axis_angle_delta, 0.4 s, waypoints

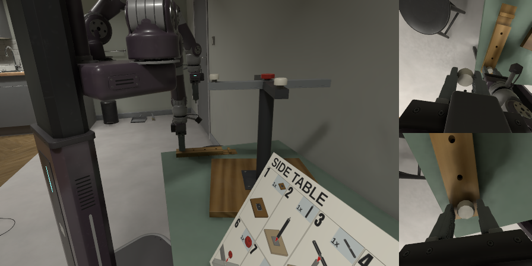R 373 120 44, -1 -1 -100, -63 -78 1, 43. L 519 170 259, 1 -1 -100, -62 -78 0, 31. Base. Camera -306 -755 478, 64 70 -32, 73 -68 -4

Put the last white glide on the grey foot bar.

right position: 0.0 0.0 -0.4; rotation: -0.41 0.39 -0.83 0.5
left position: 0.0 0.1 0.0; rotation: 0.52 0.12 -0.84 0.5; gripper: 2.6
base: 0.0 0.0 0.0
